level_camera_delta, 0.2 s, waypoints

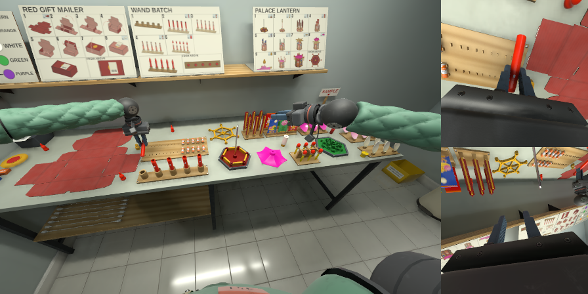R 238 310 545, -57 42 70, -78 0 -63, 36. L -421 520 608, 0 100 -5, -99 -1 -16, 19. Base. Camera 613, 0 67 75, 100 0 0

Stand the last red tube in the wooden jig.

R500500500500500500500 L511486457535500505481 B500500500
